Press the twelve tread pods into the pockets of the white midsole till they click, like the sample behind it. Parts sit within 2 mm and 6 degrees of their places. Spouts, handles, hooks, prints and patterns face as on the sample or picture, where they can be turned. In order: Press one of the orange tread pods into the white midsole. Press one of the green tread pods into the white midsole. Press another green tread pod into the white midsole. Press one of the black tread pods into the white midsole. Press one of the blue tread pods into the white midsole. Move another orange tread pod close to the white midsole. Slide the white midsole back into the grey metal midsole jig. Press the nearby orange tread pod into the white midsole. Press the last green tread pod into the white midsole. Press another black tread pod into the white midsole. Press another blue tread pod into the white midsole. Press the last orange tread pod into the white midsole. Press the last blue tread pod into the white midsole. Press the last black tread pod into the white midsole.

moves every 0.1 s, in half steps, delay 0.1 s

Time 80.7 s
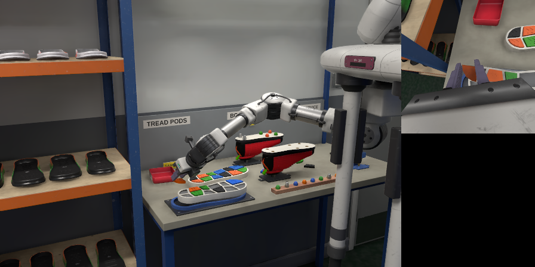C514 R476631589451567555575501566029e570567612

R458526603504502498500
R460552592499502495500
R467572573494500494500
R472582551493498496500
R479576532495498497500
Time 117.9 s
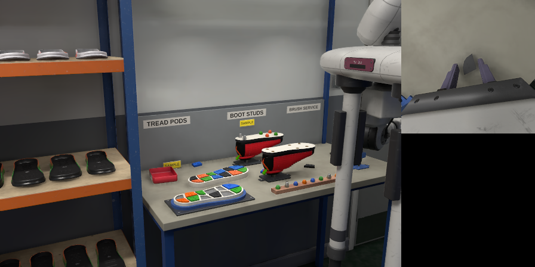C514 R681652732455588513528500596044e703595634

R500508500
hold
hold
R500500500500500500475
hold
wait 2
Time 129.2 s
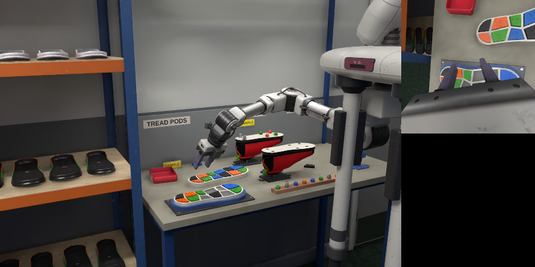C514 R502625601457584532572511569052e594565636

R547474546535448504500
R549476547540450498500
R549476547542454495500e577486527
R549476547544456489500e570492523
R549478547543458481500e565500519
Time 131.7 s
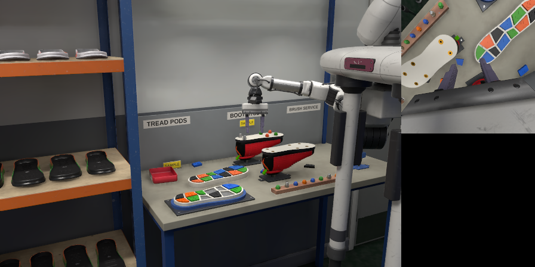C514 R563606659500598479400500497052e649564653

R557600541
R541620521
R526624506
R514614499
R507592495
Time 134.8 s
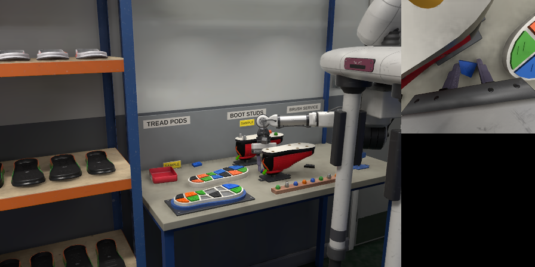C514 R575654664502597474400500490039e660591654

hold
R500490500
R500474500
R498450503502500501500
R495428504503498502500
R492408502509496508500
R486392496515494514500
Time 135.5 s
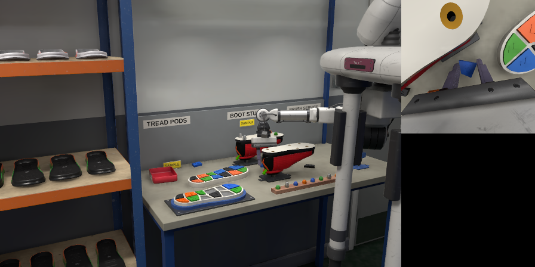C514 R575645665502597475401499490039e660586654

R480386486522492522500
R470388473528490528500
R456400453528488531500
R443416434527486532500
R433440417523484532500
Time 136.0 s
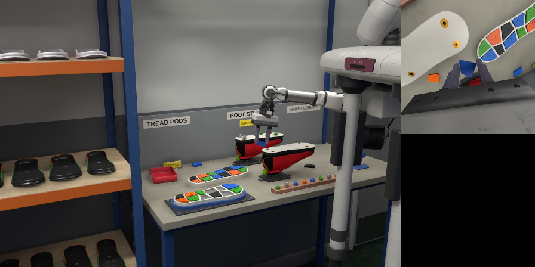C514 R568617660483598495404483480039e666573652

R426460405518482529500
R421478398509482524500
R420490395503482518500
R421506394498480511500
R421516394495478501500
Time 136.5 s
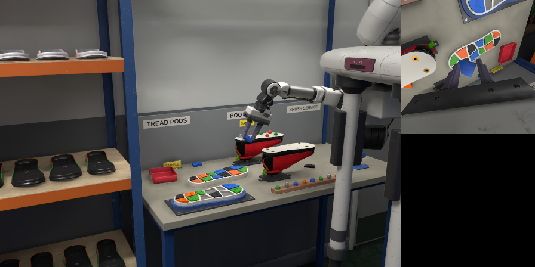C514 R549607635461592504414465463039e658569653

R422526399492480490500
R427534404490480482500
R432542407489480475500
R435546413489480471500
R437548417490480466500
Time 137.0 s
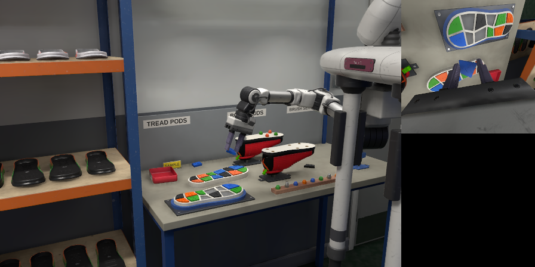C514 R530614610471595491419470450039e628569652

R441552422492480463500
R443556423492482463500
R444560426495484465500
R446562429497488473500
R452562435498492480500
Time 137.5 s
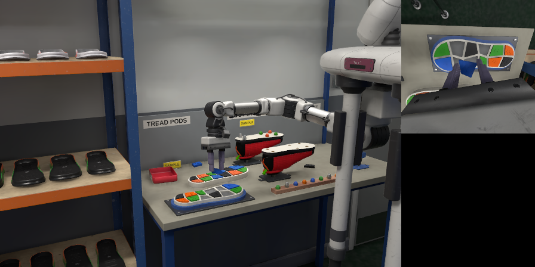C514 R514628589505598481422492438039e593574637

R463556448498496487500
R474548462
R484532477500498500500
R493518489
R498508496
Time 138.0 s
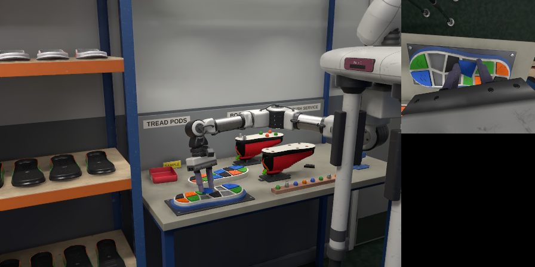C514 R505642577517597480424500435039e578582624

hold
hold
hold
hold
R499508502
R498516503
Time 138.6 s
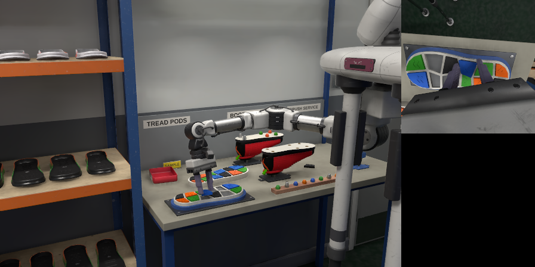C514 R505643576517597480425499434039e577582624

R498518503
R499514502
R502512501
R502510501500502500510
R500504500500502500506
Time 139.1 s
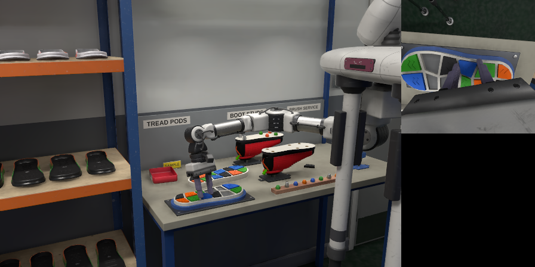C514 R505647577517597480425499434040e577584624

R500502500
hold
hold
hold
hold
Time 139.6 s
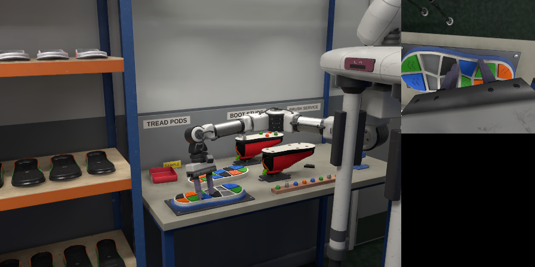C514 R505647577517597480424500435046e577584624

R500496500
R502490501
R503488502
R505492503
hold
hold
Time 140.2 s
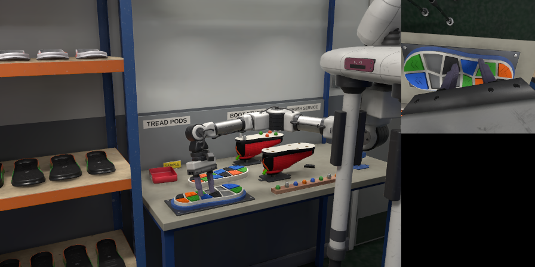C514 R506645577516597480424499435046e578583625

hold
R500500500500500500467
hold
hold
hold
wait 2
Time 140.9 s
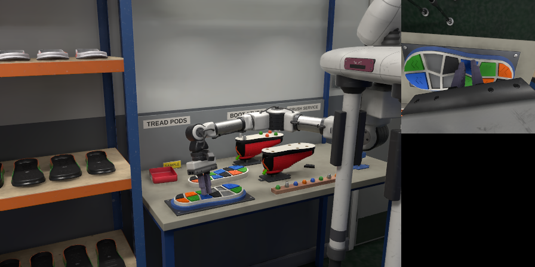C514 R506645577516597480424499435013e578583625

R500502500
R500508500
R500514500
R500516500
R500518500
R500524500
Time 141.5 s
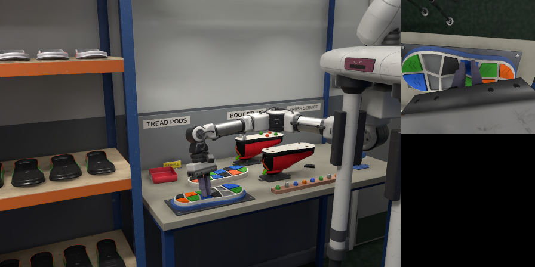C514 R506647577516597480424499435013e578584625

R500532500
R500536500501500498500
R500540500
hold
hold
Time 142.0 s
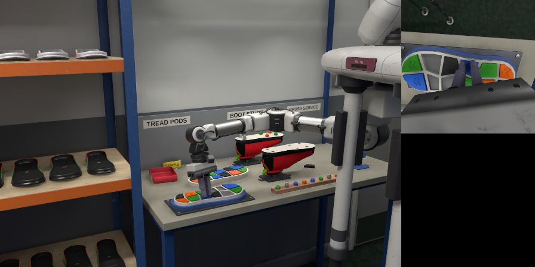C514 R506647577516597481424500435013e578584624

R500514500
R500490500
R500472500
R500454500
R498440503499500502500
R497426510501502503540
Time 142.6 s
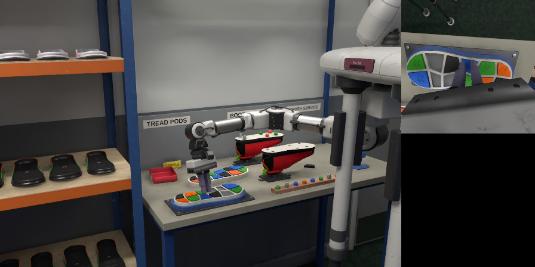C514 R506642577517597481424500435013e578582624

R498408515500506504540
R502392517500508507540
R506384525503514511540
R511380529503518515526
R519380534502524520500
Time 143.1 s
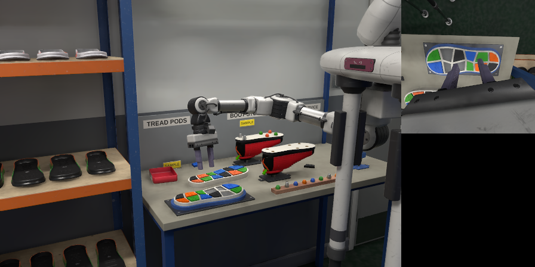C514 R506617582510598481420496440050e582569627

R528382539501528522500
R537386547501532522500
R543392553500536523500
R554400559500536523500
R561408561499536522500e599476541
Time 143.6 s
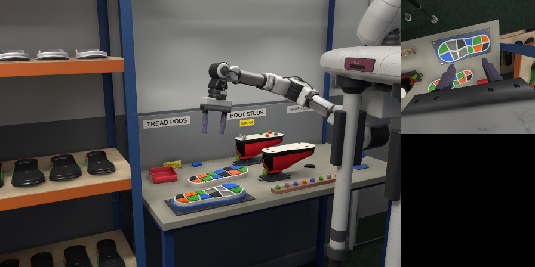C514 R513587593486598483409480462062e601554637

R570416566498536520500e596498542
R573426573498536520500e600498535
R579434579500536516500e609492527
R585440580499536513500
R589450582497536512500
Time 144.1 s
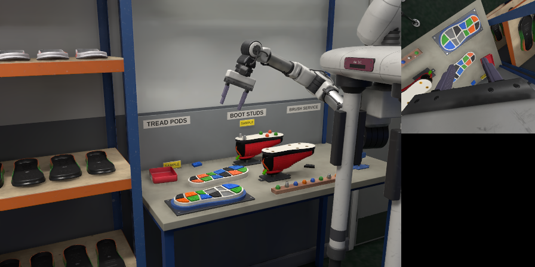C514 R532566611463593491407463493062e628550646

R591458586498536511500
R594468589498536508500
R595476590496536507500
R597486591496536507500
R599494593497536505500
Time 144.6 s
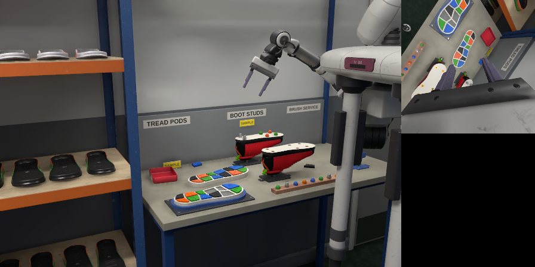C514 R556555633453588503414454524062e657551648

R601504594495536501500e601516478
R599512593492536502500
R599522593489534503500
R597532591487534502500
R594544589486534501500
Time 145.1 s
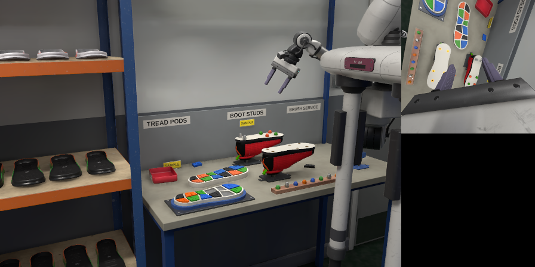C514 R582557657453587513428453552062e682558643

R588552586482532503500
R582566582479530504500
R574580576476530505500
R560596568473530507500
R547608558471528511500
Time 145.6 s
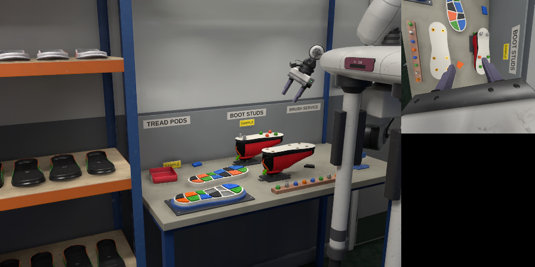C514 R604572678453588511448463577062e697571638

R530618548468526511500
R516622537468526511500
R504628528471524511500
R497632521472520509500
R486632513474516508500
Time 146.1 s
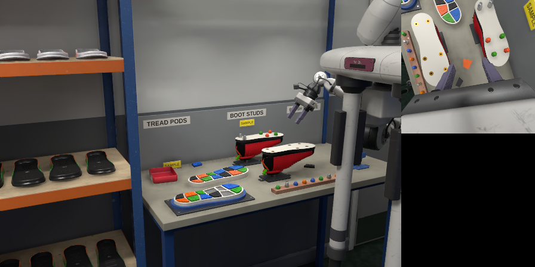C514 R611602690445584499472483595062e702593635

R479632508480512507500
R475626504485510505500
R474614501491506504500
R478592499495504501500
R482570499
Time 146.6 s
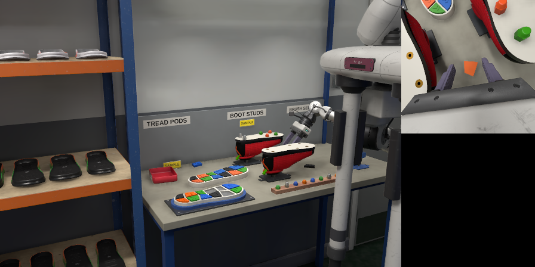C514 R606635692440579490483499598062e699612633

R488544500
R494524499
Re497510498
hold
hold
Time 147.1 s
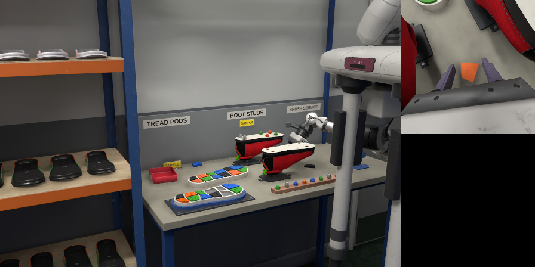C514 R603646691440579490483500599062e697618632

R500500500
hold
hold
R497508501
R494518499
R491526499499498502500
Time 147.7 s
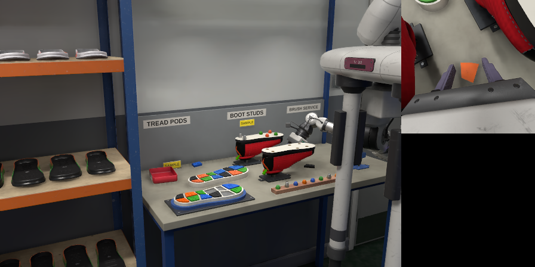C514 R603647691440579490483500599062e697618632

R491528499
R493524500
R497516501
hold
R500502500
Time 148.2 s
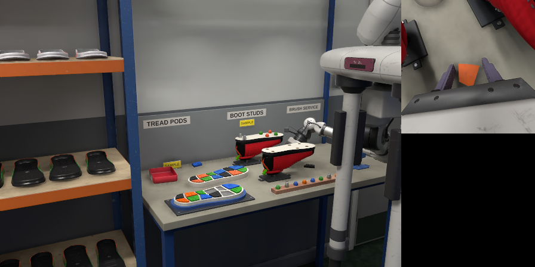C514 R601653691439579489482500598062e695621631

R500500500500500500476
hold
hold
R500502500
hold
hold
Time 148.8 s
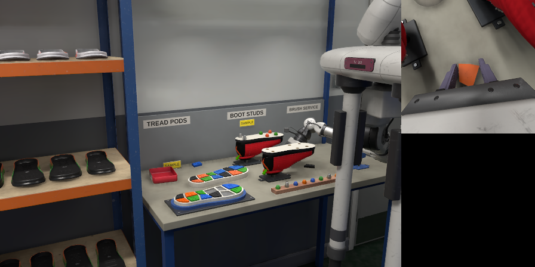C514 R601653691439579489483500598048e695621631

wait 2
R501490498
R503476499
R509452501503500499500
R514432499505498499500
R517412494513494494500
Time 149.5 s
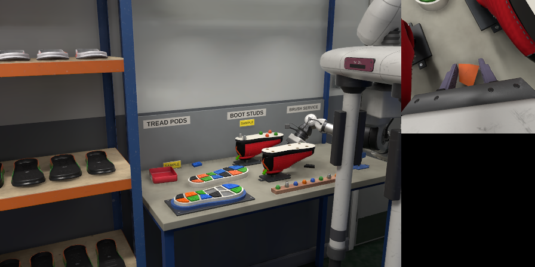C514 R602646691440579490482499598048e696619632

R517400491521490492500
R511396481532486489500
R501398470540482487500
R486410457545476487500e519450499
R473424447547474488500
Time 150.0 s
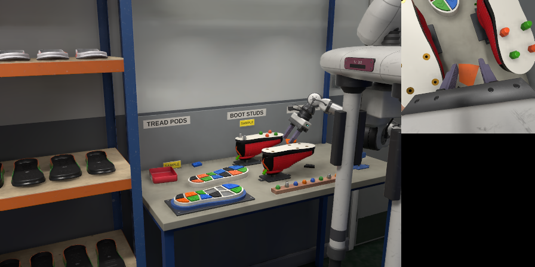C514 R605621686448585506470475592048e702604633

R460440437547472491500
R451452430546468492500
R442464420541464494500
R436474416535462495500
R431484411529460498500
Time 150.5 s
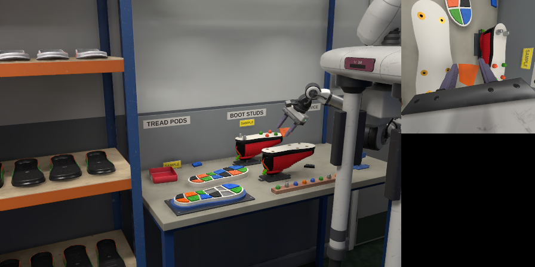C514 R593608668450583526444447564048e703594634

R430492410523458497500
R429498408516454493500
R426504408511452490500
R428512409503452488500e423484545
R431516411497452482500e410480547
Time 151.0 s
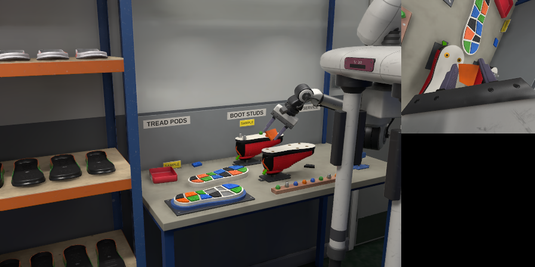C514 R574607645446582518423443527048e692589642

R436520416493452477500e399476545
R437524421490454473500
R441526426488454472500
R445528428485454470500
R447530432484456468500
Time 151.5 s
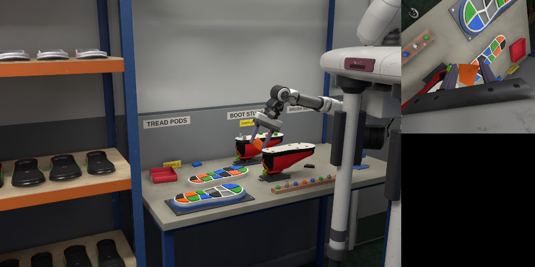C514 R558612624463593491407463494048e666583653

R448532435482458467500
R451532437482458467500
R455534439480458467500
R454536441478458466500
R452540439475460467500
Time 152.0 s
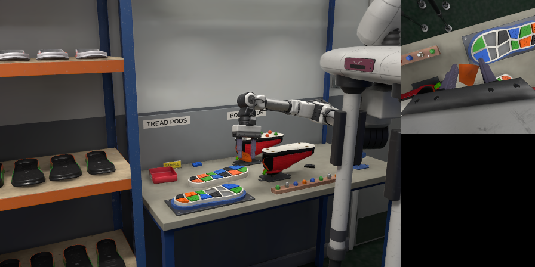C514 R545621608501594467409487462048e632582654

R450544436477464468500
R449550433479468472500e381524449
R450552431483474478500e397514447
R454554436486482485500e410518448
R462550446492490490500e439526457
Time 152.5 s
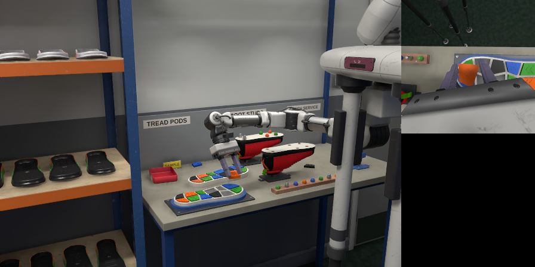C514 R532633591535582455422499437048e600588643

R473542459496496495500e458524469
R486528476
R494518490500500500500
R498506496
R498502499
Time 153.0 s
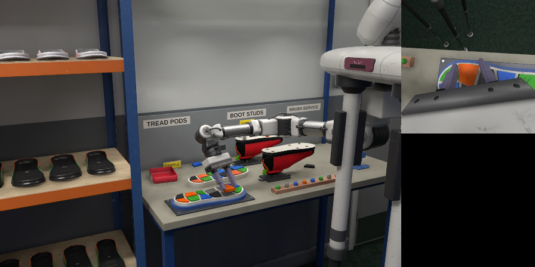C514 R527641583540579454424500435048e590593636

hold
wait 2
R503508499
R503514499500498500500
R503516499
R500514500
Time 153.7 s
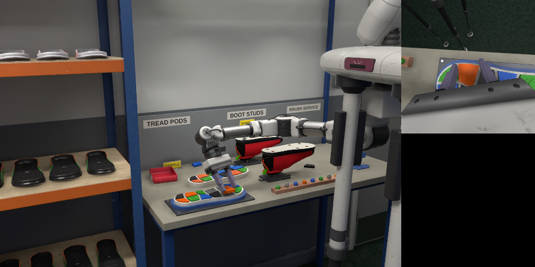C514 R527643583540579454424500435048e590594635

R500512500
R500510500500500500510
R500506500500500500507
hold
hold
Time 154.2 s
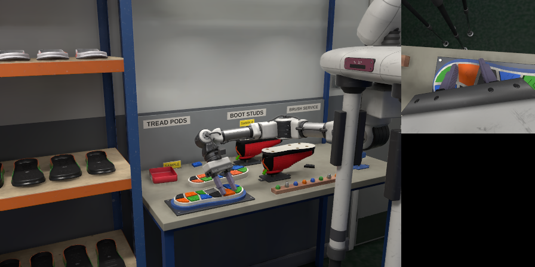C514 R528646583540579454425500434049e590595635

hold
hold
hold
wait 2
R500496504
R499490506
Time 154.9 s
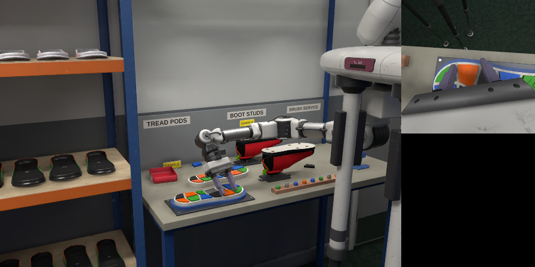C514 R527646583540579454425500434055e590595635

R496488514
R493492519
R494496515
hold
hold
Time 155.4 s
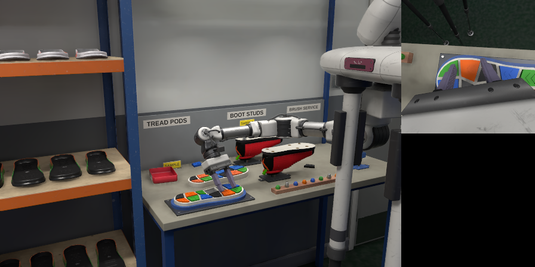C514 R526644586540579454425500434056e590594635

R500500500500500500465
hold
hold
hold
hold
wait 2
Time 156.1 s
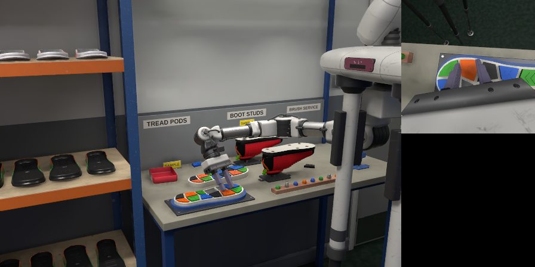C514 R526644586540579454425500434027e590594635

hold
hold
R500506500
R500512500
R500514500
R500514500
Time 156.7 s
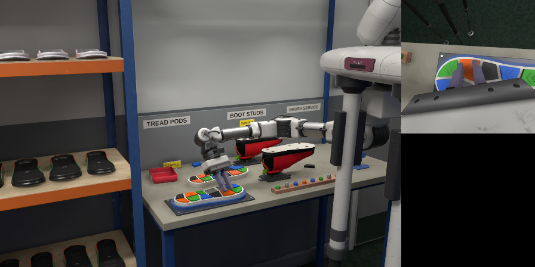C514 R526645586540579454425500434021e590595635

R500518500
R500526500
R500530500
R500534500
hold
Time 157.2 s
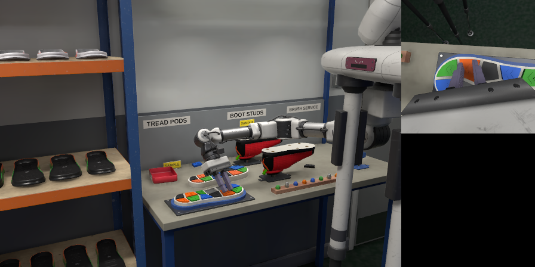C514 R526646586541578453425500434021e589595635

hold
R500514500
R500492500
R500476500
R498460503
R492456521505504503500
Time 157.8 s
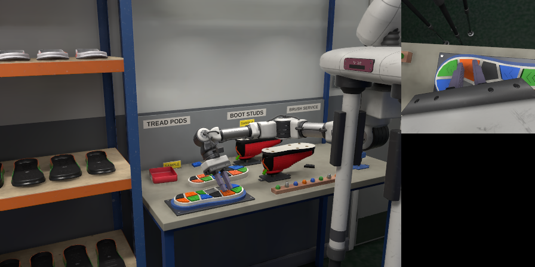C514 R526644586541579453425500434021e589595635

R484458544513510505539
R479468560524520510500
R481480565534528513500
R483490562539536516500
R483492557541542521500
